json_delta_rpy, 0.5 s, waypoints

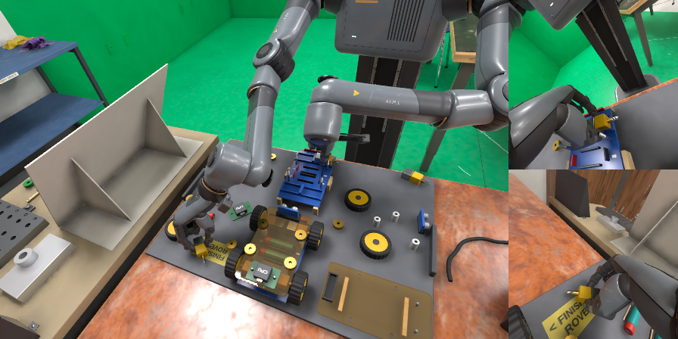R 801 -191 33, 19 15 -97, 55 -83 -2, 8, tips 16 29 123, 25 63 125, 6 44 70, -13 40 62. L 430 -39 58, -3 -3 -100, 91 42 -4, 8, tips 16 -29 123, 25 -63 124, 6 -45 64, -14 -42 57. Camera 992 162 595, -56 -45 -69, -53 84 -12

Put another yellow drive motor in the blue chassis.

{"right": {"position": {"x": -0.1, "y": -0.2, "z": -0.1}, "grip": 0.00, "thumb": {"thumb_x": 3.2, "thumb_y": 14.6, "thumb_z": -4.4}, "index": {"index_x": -0.9, "index_y": -14.5, "index_z": -5.5}, "middle": {"middle_x": 0.0, "middle_y": 0.0, "middle_z": -6.2}, "ring": {"ring_x": -0.1, "ring_y": 1.0, "ring_z": -5.2}}, "left": {"position": {"x": 0.1, "y": 0.0, "z": -2.1}, "rotation": {"roll": -0.1, "pitch": 0.0, "yaw": 0.1}, "grip": 0.14, "thumb": {"thumb_x": -0.4, "thumb_y": 4.4, "thumb_z": 0.0}, "index": {"index_x": 0.2, "index_y": -3.8, "index_z": 0.2}, "middle": {"middle_x": 0.0, "middle_y": -0.1, "middle_z": 0.0}, "ring": {"ring_x": 0.1, "ring_y": 0.0, "ring_z": -0.1}}}
